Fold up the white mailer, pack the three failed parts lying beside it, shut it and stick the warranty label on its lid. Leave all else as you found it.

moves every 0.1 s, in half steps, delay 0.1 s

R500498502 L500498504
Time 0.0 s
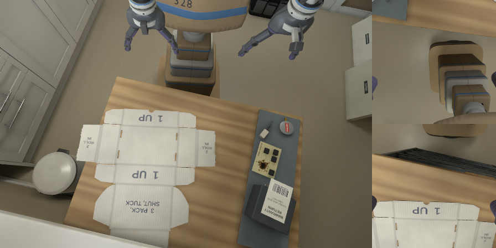C574 R480620349500600500600500495126t500426646i500574647e450552398 L565610340500600500400500504126t500575646i500426647e581552394

R500494502 L500494504e500496502
R500482504e501492488 L500482504e504480510
R500466504e501482484 L500468504e504466510
R500454504e505472484 L500454504e496462500
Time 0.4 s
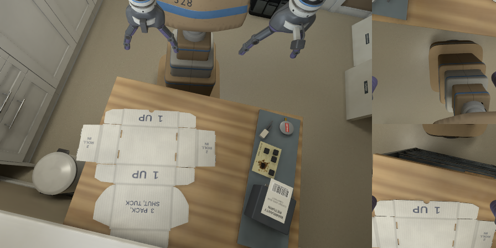C574 R480617349500600500600500496126t500426646i500574647e450551398 L565608340500600500400500504126t500575646i500426647e582550396

R500448504e512466491 L500446502e486464493
R500446502e514460497 L500444502e486464491
R500450502e512460499 L500450502500500500500e492464494
R500452502e508460500 L500454504e496462496
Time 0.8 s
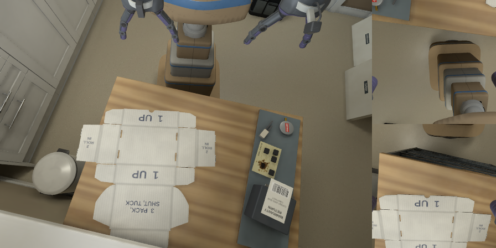C574 R480606349500600500600500496126t500426646i500574647e452543397 L565596340500600499400500504126t500575646i500426647e580541396

R500452502e506458500 L500454504e494462494
R500454504e506460500 L500452504e494462494
R500454504e506460498 L500450504500500500500e494460498
R500456502e506460498 L500448504e494460498
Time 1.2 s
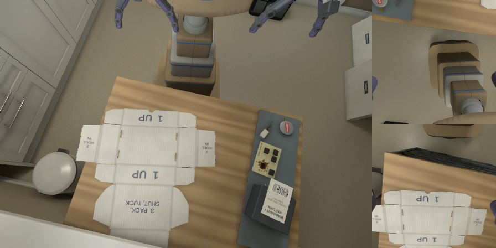C574 R480596349500600500600500495126t500426646i500574647e453533397 L565586340499600499400499504126t500575646i500426647e580531396

R500460502e500460496 L500454504500500498500e492462494
R500472502e494468492 L500468504500500498500e495470488
L500486504
hold
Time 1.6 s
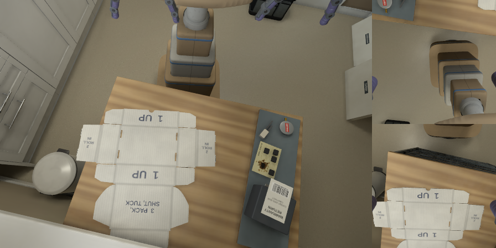C574 R480589349499600500600501496126t500426646i500574647e452525396 L565578341500600499400500504126t500575646i500426647e579522395

R500496504
hold
hold
R500498504
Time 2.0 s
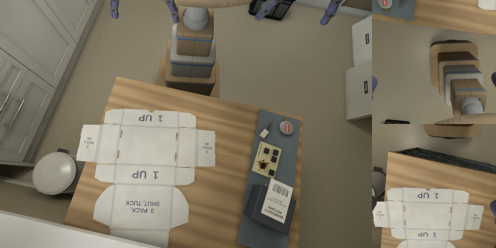C574 R480589349499600500600501496126t500426646i500574647e452524396 L565578341500600499400500504126t500575646i500426647e579522395

B502493495
B506479487
B509465478
B512455470
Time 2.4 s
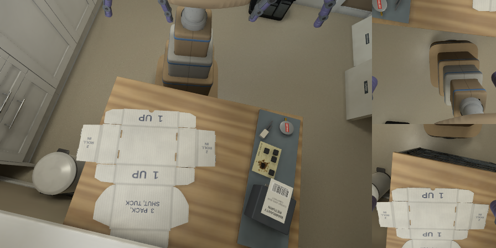C574 R474589349499600500600501493126t500426646i500574647e447524397 L558579338499600499400499507126t500575646i500426647e574522393

B513449466
B514447465
B513452469
B510461475
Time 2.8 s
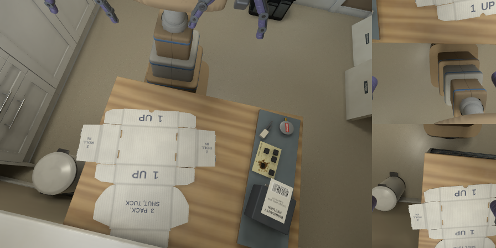C574 R440589350500600500599500483126t500426646i500574647e421524400 L523578331500600499401501517126t500575646i500426647e548522384

B506474483
hold
hold
hold
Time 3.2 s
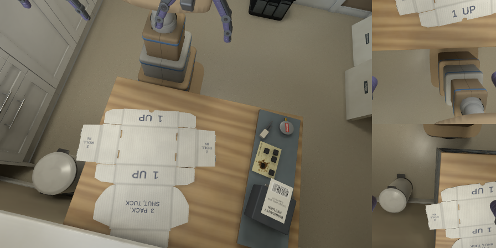C574 R427589352500600500598500479126t500426646i500574647e408524403 L509578329500600499402501521126t500575646i500426647e534522381

hold
hold
hold
hold
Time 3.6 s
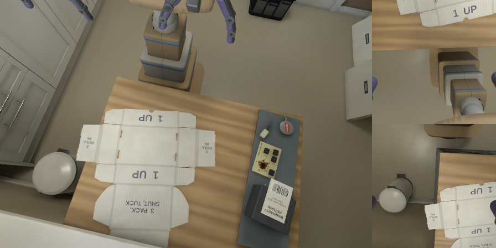C574 R428589351500600500598500479126t500426646i500574647e408524403 L510578329500600499402500521126t500575646i500426647e533522381

hold
hold
hold
hold
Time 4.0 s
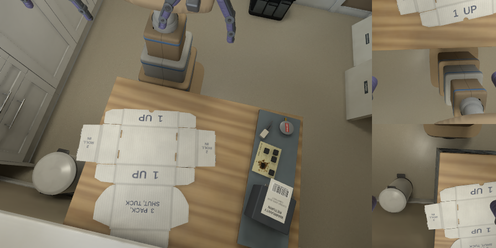C574 R428589351500600500598501479126t500426646i500574647e408524403 L510578329500600499402500521126t500575646i500426647e533522381

R500502498498494500500
R499510484496482498500
R498522468492464498500
R500534450486448499500e480528469
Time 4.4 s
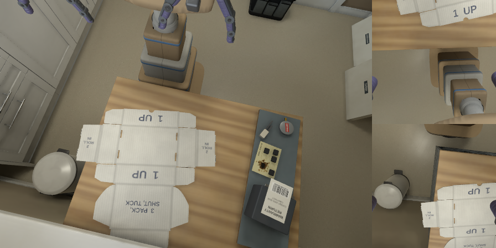C574 R428591348500600499599499489126t500426646i500574647e407525402 L510578329500600499402500521126t500575646i500426647e533522381

R505544432480432497500e472538461
R510552417474420495500e466546458
R515558403466412496500e460554456
R521560395456410498500e456562456
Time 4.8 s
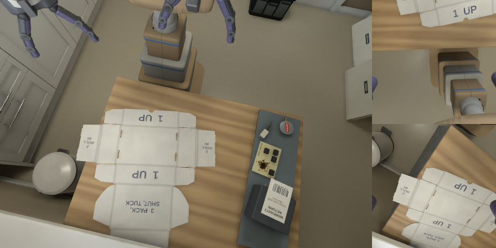C574 R430602332507599485591499541126t500426646i500574647e402532395 L510578329500600499402500521126t500575646i500426647e533522381

R527556389446412499500e452570458
R525550387440418503500e452578462
R519542387434428507500e450584468
R507532396430442511500e451584476
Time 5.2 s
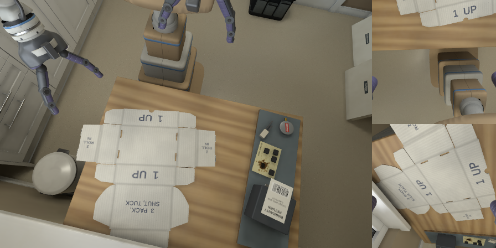C574 R435614307524588459549525583126t500426646i500574647e393546386 L510578329500600499402500521126t500575646i500426647e534522381

R491526404431454517500e453586482
R478522415433468523500e457584488
R463516430441482525500e464576494
R453514442449492527500e468572500
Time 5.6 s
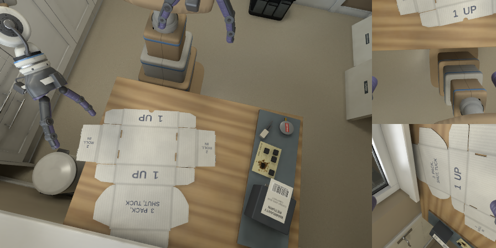C574 R433620286530566431516568572126t500426646i500574647e384563382 L510578329500600499402500521126t500575646i500426647e534522381

R450514456459498526500e474564503
R452512470469502524500e482552501
R461508482477504517500e486540501
R476504491487504511500e494524502
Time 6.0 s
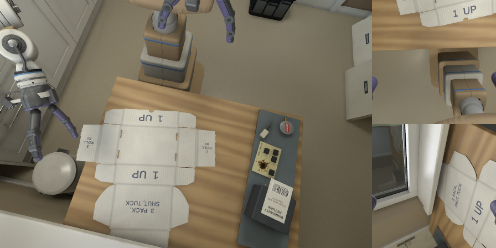C574 R422623276521550416501586551126t500426646i500574647e379576382 L510578329500600499402500521126t500575646i500426647e533522381

R492500498494502506500e502512498
hold
hold
hold
R500496502
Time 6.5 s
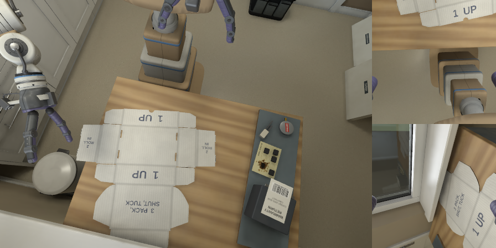C574 R420623275518547414498588548126t500426646i500574647e377579383 L510578329500600499402500521126t500575646i500426647e533522381

R500498502 L502502504
R502508502e502526498 L502512504e508506504
R502526504e500552498 L502528504e510520506
R500542504e498566498 L502542504e510536502
R502550502e500572496 L502552502e514542495
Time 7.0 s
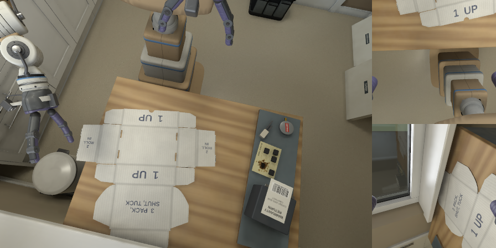C574 R420626275518547414498588548126t500426646i500574647e377584383 L510582329500600499402500521126t500575646i500426647e535524382

R502548502e502568496 L502550502e512542495
R502544502e500562498 L504544504e506540496
R502536502e500556496 L502538504e500540498
R500536504e500556496 L502538504e500540500
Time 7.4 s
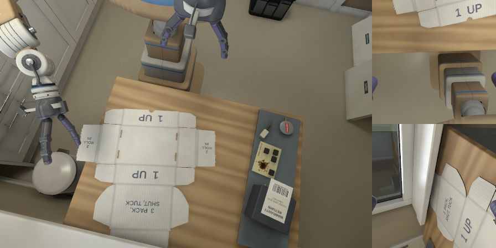C574 R420638275519547414498588548126t500426646i500574647e376598383 L510593329500600499402500521126t500575646i500426647e539532382

R500530504e500554496 L502534504e494540502
R502516502e502544496 L502520504e488534505
hold
hold
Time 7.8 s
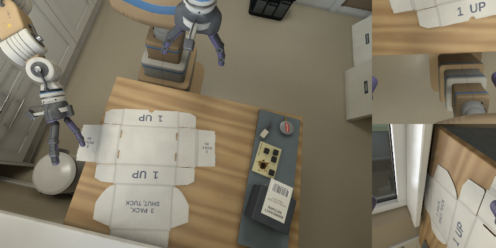C574 R420644275519547414498588548126t500426646i500574647e375609382 L510600329500600499402500521126t500575646i500426647e539540383

hold
hold
hold
R500502496t500505500i500495500 L503522480492496502500t500489500i500511500
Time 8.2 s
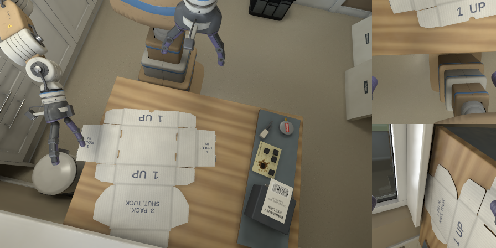C574 R420644275519547414498588548126t500426646i500574647e375609382 L510600329500600499402500521126t500575646i500426647e538540383

R500506492 L504546456484492507500t500488500i500512500
R501508488t500505500 L505554446482490509500t500489500i500511500
R503506488t500502501i500497501 L503554446483488511500t500492499i500510499
R501504488t500507502i500488503 L501554446480488509500t500494500i500511500e543536446
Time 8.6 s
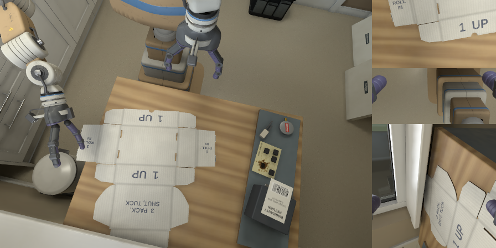C574 R420646273519547414498588548121t500431646i500569647e377610381 L510608321497599490401498516109t500563646i500438647e547543376

R499504488t500501501i500497501 L501554446480490509500t500495500i500511500e538540448
R501506488t500505501i500491502 L503554446480490509500t500494500i500512500
R502506490t500497498i500506498 L503554446480490509500t500493500i500512500
R500504490498502500500t500501500i500499500 L501552448480490509500t500492500i500512500
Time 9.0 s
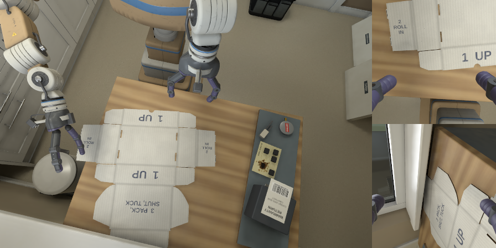C574 R420648270519547414498588548111t500434648i500562649e380611380 L511620308492597477401494508089t500556646i500450647e555551366

R500506490t500497499i500506498 L501554448480488509500t500492500i500505500
R499506488t500498499 L501554448480488509500t500492500i500505500e514546461
R499506488 L501554446480490509500t500492500e512552459
R502506490i500502499 L503556446480490507500t500497500i500501500
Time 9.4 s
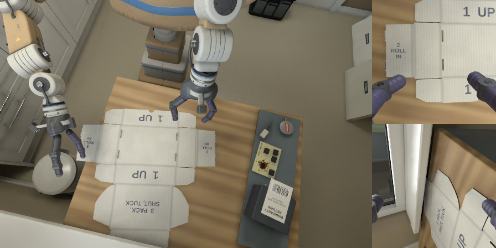C574 R420649267518547413499588547116t500433647i500565648e382612378 L511632296489592463401488501069t500546646i500460647e560558359

R500506490 L501556446480490507500t500497500i500510499
R500506490 L501554446478490509500t500497500i500501500
R500506490 L501552446480490509500t500494499i500507499
R500506490 L501556446480490509500t500498500i500496500e500566466
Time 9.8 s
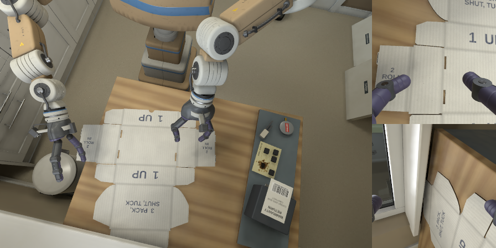C574 R420652263518547414499588547118t500432646i500567647e386613377 L511644283487586450402482496058t500540646i500466646e561568352

R500506490 L501556446480490509500e498570468
R500506490 L503554446480488507500e497574472
R500506490 L501554446480490507500
R500504490 L501556446480490509500
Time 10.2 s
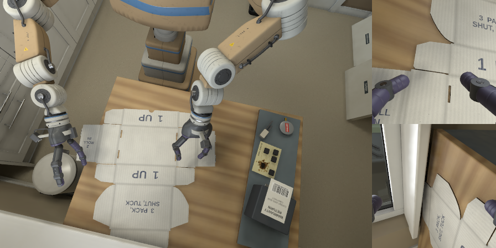C574 R420654260518547414499588548118t500432646i500567647e391613375 L511656271487577438404475490059t500538646i500463646e561582346

R500504492 L500550452480490507500
R500502498 L501530470486494505500
hold
hold
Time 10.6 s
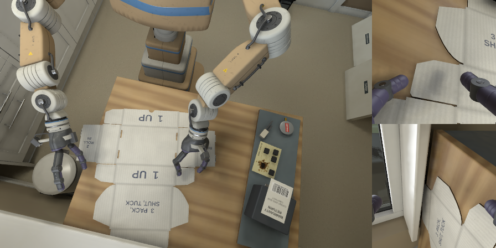C574 R420655257518547414499588547118t500432646i500567647e396614374 L512667260488569429406469487059t500538646i500463646e559593343

hold
hold
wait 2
L498496504
hold
